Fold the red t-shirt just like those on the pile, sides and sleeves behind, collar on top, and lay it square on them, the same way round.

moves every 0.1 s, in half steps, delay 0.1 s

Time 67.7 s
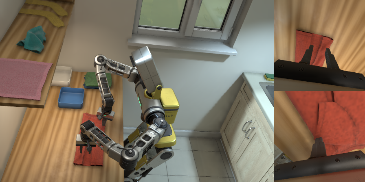C540 R492859573494600500403494521000e475773635 L470836496496600501400496495037e528778449

R516472500500500496512
R511460502e508470507
R504450500499500497524
R496444500500500496500
R487440499500500496512
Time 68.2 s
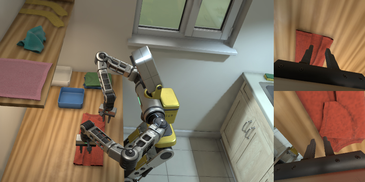C540 R495848573497600500402497521024e477766638 L470836496496600501400496495037e528778449

R479438499500500496500
R478442498500500496500
R484464500
hold
hold
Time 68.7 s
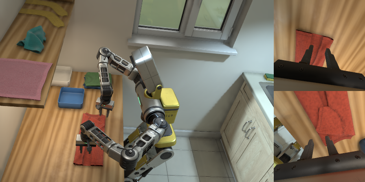C540 R491836573500600500402500521036e480761642 L470836496496600501400496495037e528778449

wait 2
B500500501
B498500510
B495500525
R501500498 B491500543
L502500497 B488499557
